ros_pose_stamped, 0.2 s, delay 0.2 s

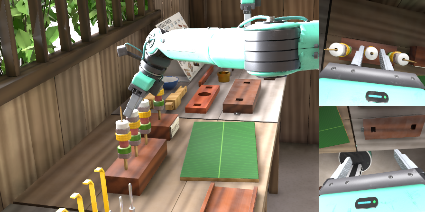R 471 -382 310, 0 0 -100, 0 -100 0, 110. L 784 150 189, 49 -6 -87, -12 -99 0, 39. Camera 476 1330 608, 18 -93 -32, -98 -17 -6
right_pose: {position: {x: 0.4715, y: -0.3815, z: 0.3096}, orientation: {x: 1.000, y: 0.000, z: -0.001, w: 0.000}}
right_gripper: {position: 0.1100}
left_pose: {position: {x: 0.7841, y: 0.1501, z: 0.1891}, orientation: {x: 0.964, y: -0.059, z: 0.257, w: 0.016}}
left_gripper: {position: 0.0392}

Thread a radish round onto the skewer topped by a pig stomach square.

right_pose: {position: {x: 0.4717, y: -0.3815, z: 0.3095}, orientation: {x: 1.000, y: 0.000, z: -0.001, w: 0.000}}
left_pose: {position: {x: 0.7836, y: 0.1505, z: 0.1888}, orientation: {x: 0.965, y: -0.060, z: 0.256, w: 0.016}}
left_gripper: {position: 0.0332}
